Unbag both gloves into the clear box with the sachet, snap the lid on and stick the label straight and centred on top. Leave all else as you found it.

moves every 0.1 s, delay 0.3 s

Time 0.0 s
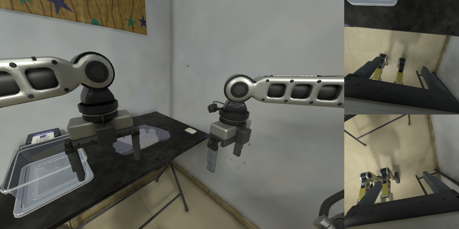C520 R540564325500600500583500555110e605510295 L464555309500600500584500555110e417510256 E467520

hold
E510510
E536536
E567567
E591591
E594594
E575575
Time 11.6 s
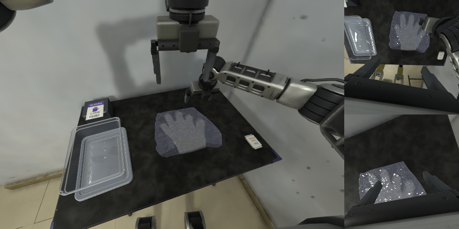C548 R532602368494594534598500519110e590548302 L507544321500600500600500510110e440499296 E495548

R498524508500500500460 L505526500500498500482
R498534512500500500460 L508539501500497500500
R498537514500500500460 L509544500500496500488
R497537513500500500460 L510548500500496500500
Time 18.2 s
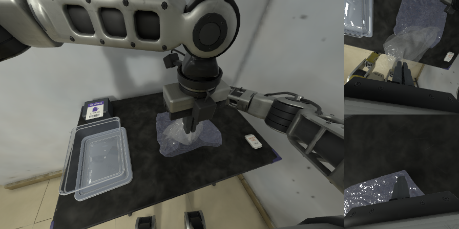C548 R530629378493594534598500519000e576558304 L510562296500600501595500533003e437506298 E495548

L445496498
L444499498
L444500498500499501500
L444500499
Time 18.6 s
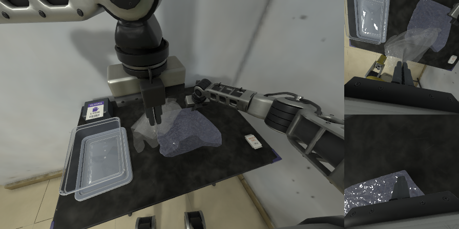C548 R530629378493594534598500519000e576558304 L489554295501600501594499533003e416504292 E495548

L444500499
L446500498499499501500e460512457
L452500498
L458500499
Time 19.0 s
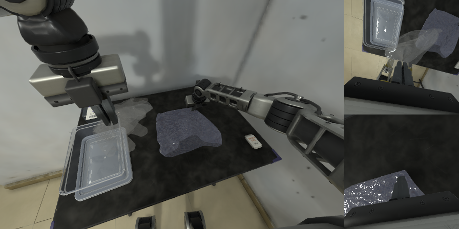C548 R530629378493594534598500519000e576558304 L465553293501600501594499534003e395509278 E495548

L464500499
L470500499
L476500500
L481500500
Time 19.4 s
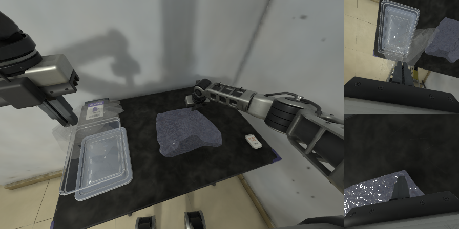C548 R530629378493594534598500519000e576558304 L444552292500600500594500535003e381514261 E495548

L490501500
L497501501
L500500501
hold
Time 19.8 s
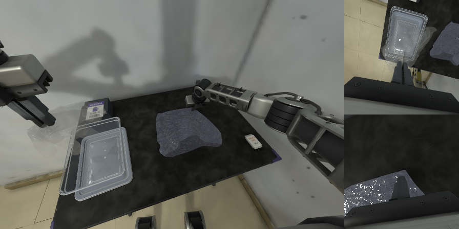C548 R530629378493594534598500519000e576558304 L433552292500600500594500535003e376517252 E495548

hold
hold
hold
hold
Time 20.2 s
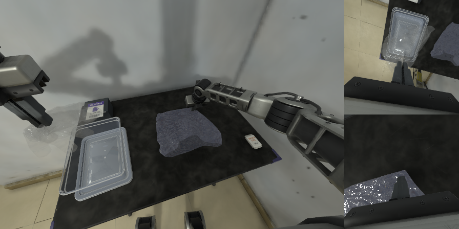C548 R530629378493594534598500519000e576558304 L432552292500600500594500535003e376518251 E495548

hold
hold
hold
R501493498 L508505504500500500490
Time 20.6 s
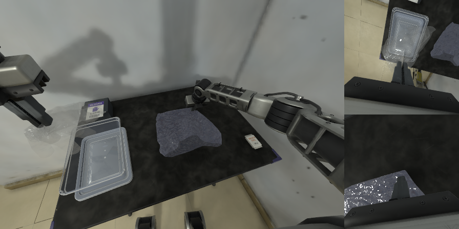C548 R530629378493594534598500519000e576558304 L432552292500600500594500535003e376518251 E495548

R501482497 L515511508
R502470498 L520516510
R505467495500500500510 L520520510
R512471489498500500508 L515525508
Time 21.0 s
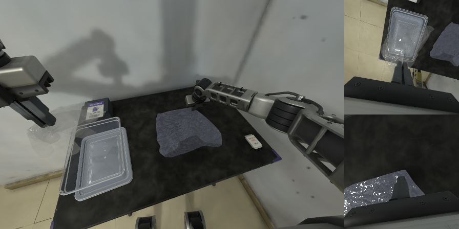C548 R530627377494594533598500519000e576558304 L434554293500600500594500535002e377518253 E495548

R520480483496499499515 L509529506e502507507
R530490476495498499500 L503531503e499509501
R538496471495498499509 L498531500e497509496
R543501468494498499500 L491529497e494511489
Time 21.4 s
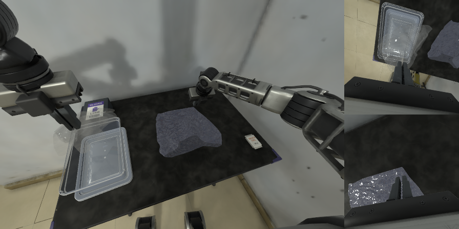C548 R534615374494595532598500519011e583553303 L441563297500600500594501535002e380519261 E495548

R543502468493498498510 L485526495
R543502468493498498500 L481524493
R543501468493498499509e530488475 L480524492
R544502467493498499500 L485527493
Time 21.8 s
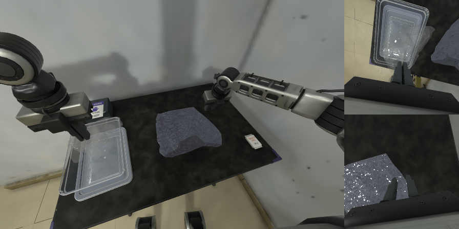C548 R550613362495597525598500522034e598550296 L439576296500600500594500535002e379523259 E495548

R543502468493498498510 L490531495
R543502468493498498500 L497534497
R543500468493498498509 L501534497
R543501468493498498500 L505535496
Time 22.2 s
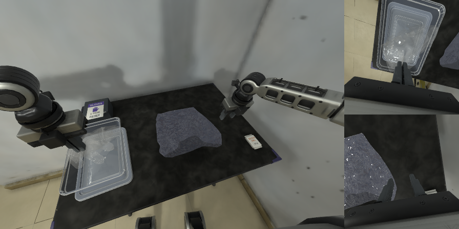C548 R568614348496599515597500525053e612546285 L432588293500600500594500535002e375527251 E495548

R542501469493499499506 L506534496
R536501473494499499500 L506534494
R528501479495499499500 L506533492
R516501488 L506532491
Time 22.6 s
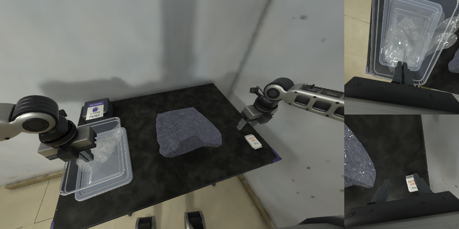C548 R587614334499600506596500528068e621542272 L433603292500600500594500535002e375532251 E495548

L505530490
L504526491e503509504
L503521492e502507503
L502512496e501504502
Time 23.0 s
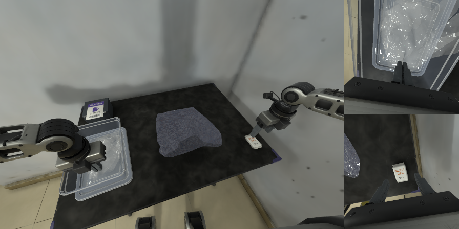C548 R597614327499600500596501529068e626538264 L436617289500600500594500535002e377538253 E495548

hold
hold
hold
hold
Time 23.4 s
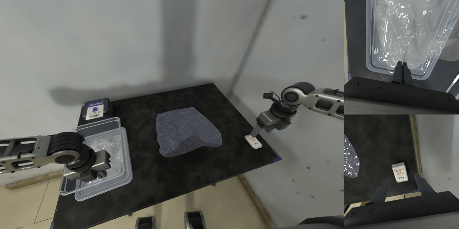C548 R597614327500600500596500528068e626538264 L437624286500600500594500535002e378541255 E495548

hold
hold
hold
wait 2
R499515497 L500500500500500500538
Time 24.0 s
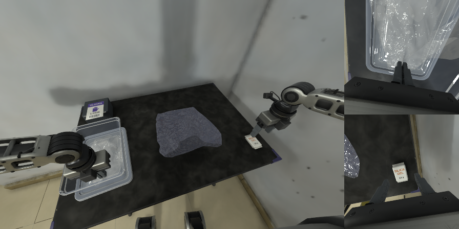C548 R597614327500600500596500528068e626538264 L437624286500600500594500535002e378541255 E495548

R499529494500499500500
R499532494
R499525496 L500498500
R499520498 L500488500
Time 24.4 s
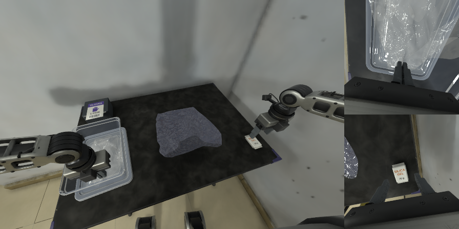C548 R596618326500600500596500529068e626539265 L437624286500600500594500535017e378541255 E495548

R500515499 L500476500
R500509500 L500466500
R500503500500500500460 L498461502
R500500500500500500460 L493462508
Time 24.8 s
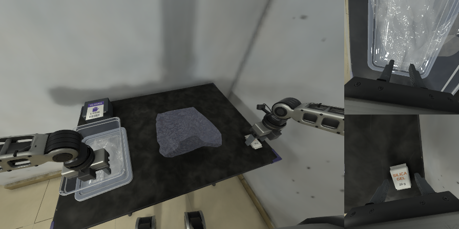C548 R596629325500600500596500529068e624542266 L437620286500600500594500535040e378540254 E495548

R500500500500500500460 L487466516
R500500500500500500490 L478473526
R500500500500500500490 L471479534
R500500500500500500490 L468483538e499491500
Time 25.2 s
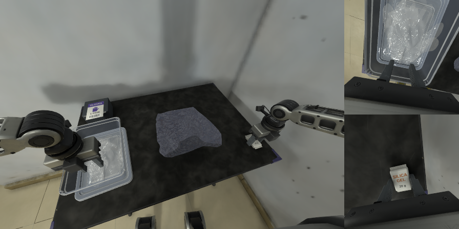C548 R596630325500600500596500529040e624543266 L435604288500600500594500535040e375535251 E495548

R500498500500500500490 L469484538e500491504
R500489500 L472486533
R499477500 L478489526
R494467500 L488493515
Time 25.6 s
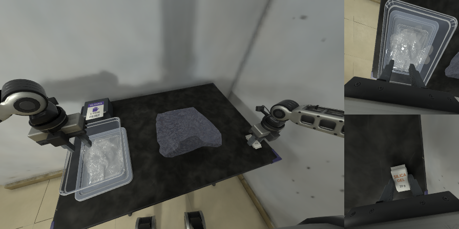C548 R596630325500600500596500529036e624543266 L423596302500600500594500535040e375531249 E495548

R488462499
R479461498
R472464496e500491504
R471469497
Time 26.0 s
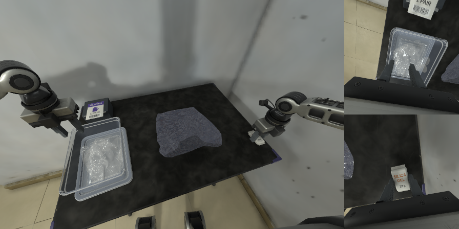C548 R595619325500600500596500529036e625540264 L415591311500600500594500535040e375529251 E495548

R476476498 L499500500
R487487498
R496496499 L500500500
hold
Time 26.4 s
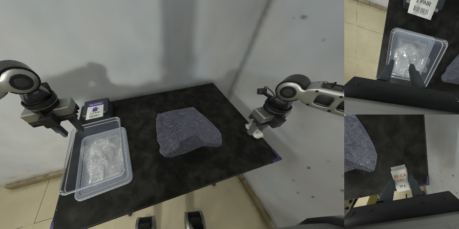C548 R584605323500600500596500529036e626537265 L415591311500600500594500535040e376529252 E495548

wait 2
B500500504
B500500517
B500500534
R498500501 B500500550
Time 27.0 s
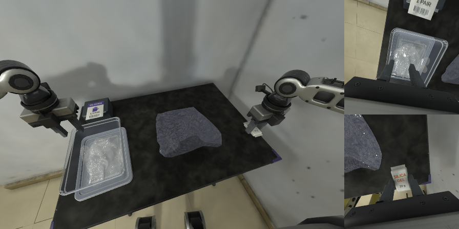C548 R582602323500600500596500529036e625537267 L415591311500600500594500535040e375529251 E495548

L498500499 B500500561
B500500566
R500499500 L499500499500499500500 B500500565
B500500558
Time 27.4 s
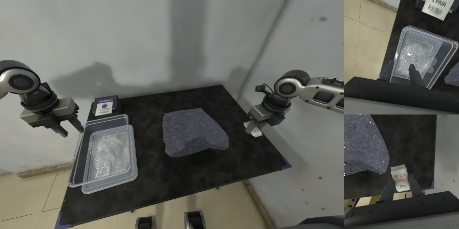C548 R581603323500600500596501529036e625537267 L415591311500600500594500535040e375529251 E495548

L501500500500500500500 B500500547
L501500501 B500500531
L501500501 B500500513
R502500499 L501500501
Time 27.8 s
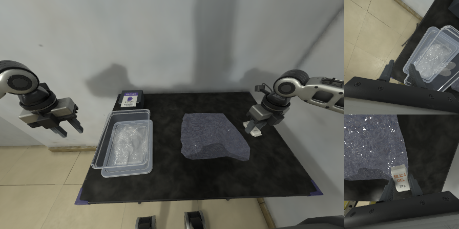C548 R581602323500600500596500529036e625537267 L414591311500600500593500536040e375529251 E495548

hold
hold
R499500500 L500500500
hold
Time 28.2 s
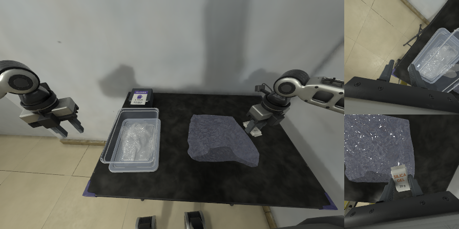C548 R581602323500600500596500529036e625537267 L415591311500600500594500535040e375529251 E495548

hold
hold
R486498499500501500500
R471497498500502500500
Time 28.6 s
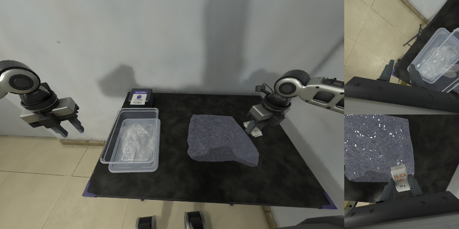C548 R581602323500600500596500529036e625537267 L415591311500600500594500535040e375529251 E495548

R458496498500503500500
R451495498500504500500
R448495497500504500500
R447495497500504500500
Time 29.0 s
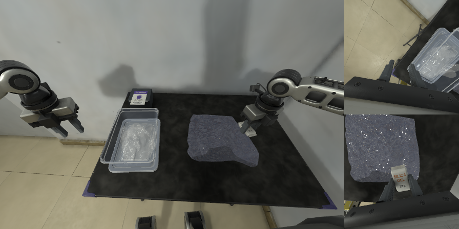C548 R574602322500600500596500527036e624538270 L415591311500600500594500535040e375529251 E495548

R447495497500504501500e471509534
R447495497500504501500e468506534
R447494497500504500500
R447495496500505500500
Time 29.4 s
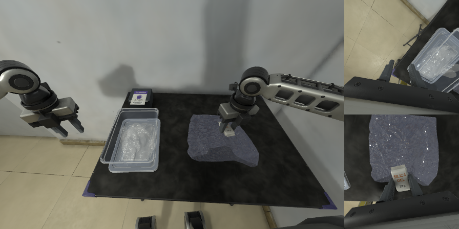C548 R551600321500600500598500521036e615543282 L415591311500600500594500535040e375529251 E495548

R446495497500505501500
R447495497500504501500
R447495497500504500500
R447496497500504500500
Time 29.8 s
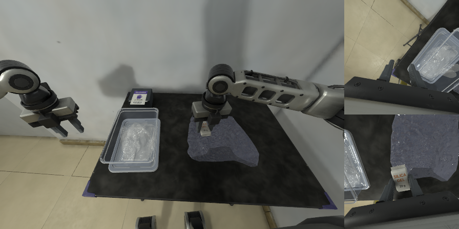C548 R529597320500600500599500515036e600546296 L415591311500600500594500535040e375529251 E495548

R447498497500503500500
R447500497500503501500
R446502497501503501500e450500508
R447504497501503500500e449497505
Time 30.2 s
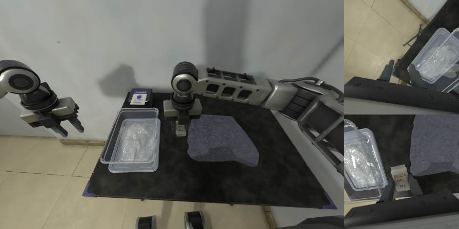C548 R506595318500600500600500509036e579549306 L415591311500600500594500535040e375529251 E495548

R448507496500502500500
R451512497500502501500
R459521498
R467530498
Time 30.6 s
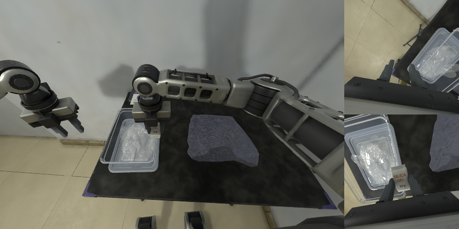C548 R483597317501600500600499504036e557549310 L415591311500600500594500535040e375529251 E495548

R478538499
R487540500
R495538500
R499533500
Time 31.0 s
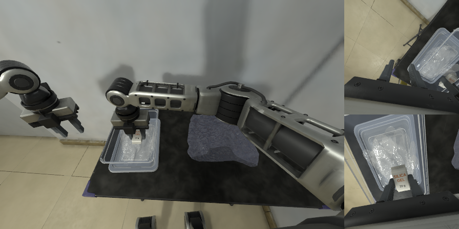C548 R466607315500600500600500503036e539552307 L415591311500600500594500535040e375529251 E495548

R501525500
R501517500500500500522
hold
R500503500
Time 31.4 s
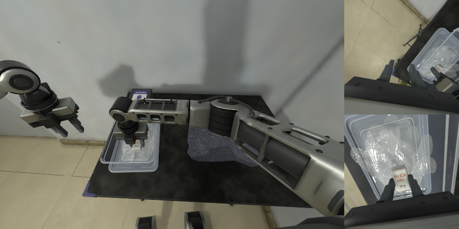C548 R464622315500600500600500503036e535559303 L415591311500600500594500535040e375529251 E495548

hold
R500498500
R500485500e501491505
R501471501e504484509
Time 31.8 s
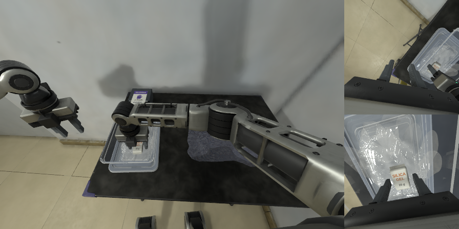C548 R464625315500600500600500503058e535561302 L415591311500600500594500535040e375529251 E495548

R505459503500500502500
R510455505500501504500
R518459508500500508500
R526468511499500511488
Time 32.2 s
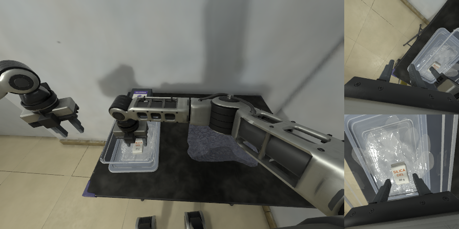C548 R465617316499600500600501503058e535557303 L415591311500600500594500535040e375529251 E495548

R533480514499500513500
R535492514499500513487
R532500513500500511500
R526503510500500509500
